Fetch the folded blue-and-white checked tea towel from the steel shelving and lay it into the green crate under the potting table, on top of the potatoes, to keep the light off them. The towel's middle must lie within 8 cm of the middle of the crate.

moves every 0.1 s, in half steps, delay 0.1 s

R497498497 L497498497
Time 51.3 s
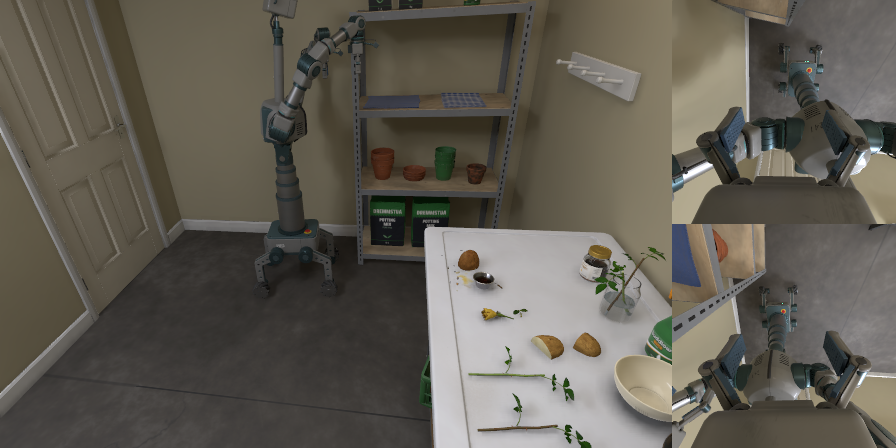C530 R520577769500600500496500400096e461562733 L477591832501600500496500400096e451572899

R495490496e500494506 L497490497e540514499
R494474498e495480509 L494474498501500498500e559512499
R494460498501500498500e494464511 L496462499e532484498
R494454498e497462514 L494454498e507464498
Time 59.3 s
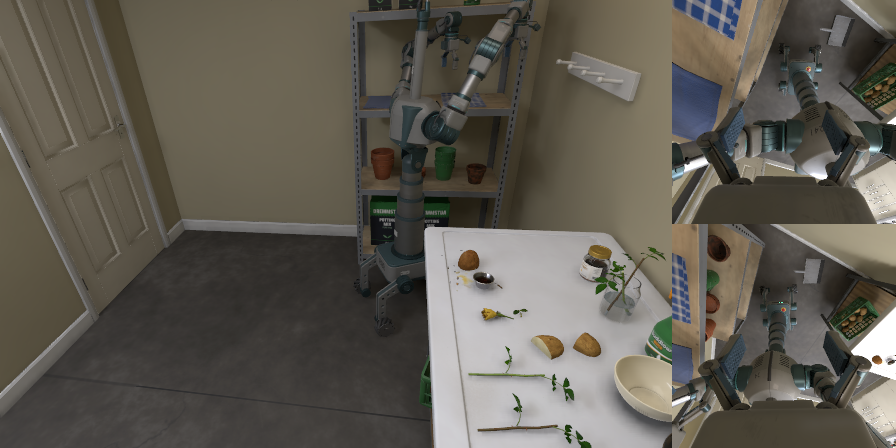C530 R694565723500600500526500403096e646551673 L635579770501600500526500403096e597565828

R495514484 L505504504500492500500
R486532472e505494439 L510514513500484500500
R476550458e516502407 L515522521500474500500
R472562447e523512395 L520526527500468500500
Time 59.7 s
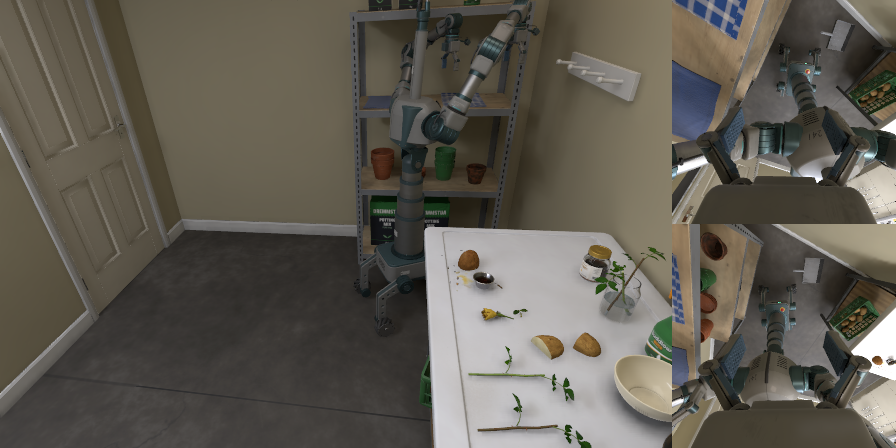C530 R693571720500600500526500403096e646550666 L636582772501600500534500406096e596566829

R472566444e525520399 L522530531500466500500
R472568447e522524409 L522530534503464500500
R469568447500500503500e515526419 L522530534503464500500
R469568447e519536424 L522530534500464500500
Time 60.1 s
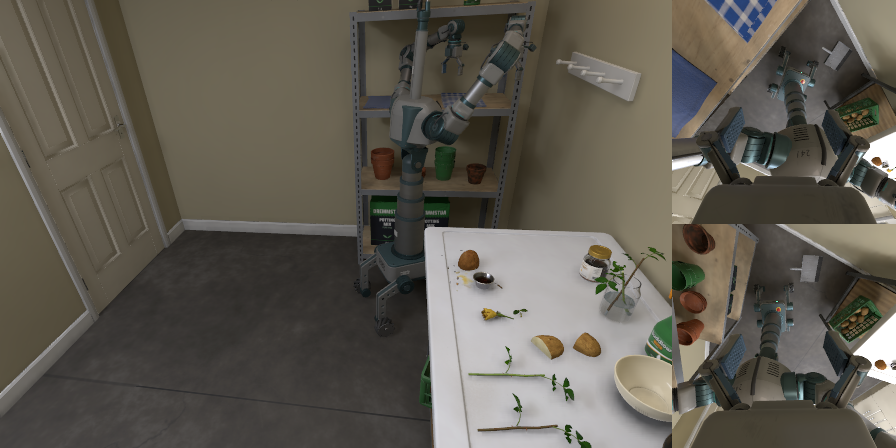C530 R687587708501600500525500403096e650553643 L642589780500600500558500419096e595570833

R469568447e516538427 L522532534500464500500
R472568447e517542430 L522532534501464498500
R472568447e519548434 L522530534501464498500
R469568447499500502500e511546438 L522530534501464498500
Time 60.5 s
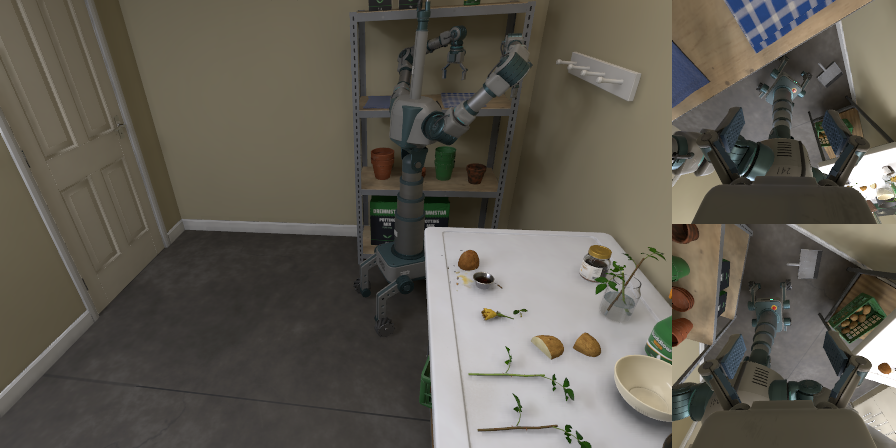C530 R682600699501600501525500403096e653561625 L647596787500600500576500435096e593574837

R473562453e506542448 L521530533501466498500
R477554458e512546454 L519530534501466498500
R481538469e511538466 L521528535500464500500
R487526478 L521526538500464500500
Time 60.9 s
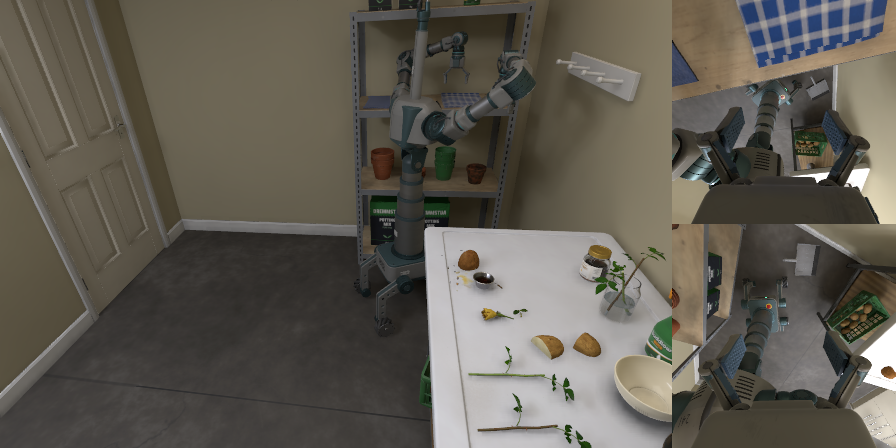C530 R676616688500600500525500403096e654572612 L653604796501600500592500462096e592578840

R493512490 L519520541501466498500
L517516547501464498500
L516512549500464500500
L516512549502464501500e496506505
